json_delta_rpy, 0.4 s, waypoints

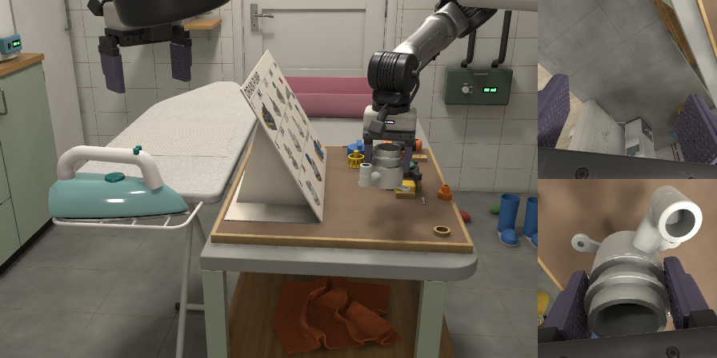R 285 14 131, 0 0 -100, 80 60 0, 61. L 360 466 351, 0 0 -100, 0 -100 0, 94. Base. Camera -378 854 523, 72 -59 -38, -64 -77 -1

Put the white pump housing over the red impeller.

{"right": {"position": {"x": 12.8, "y": -27.3, "z": 27.0}, "rotation": {"roll": -0.1, "pitch": 0.0, "yaw": -34.4}, "grip": 0.54}, "left": {"position": {"x": 0.2, "y": 0.2, "z": 0.2}}}
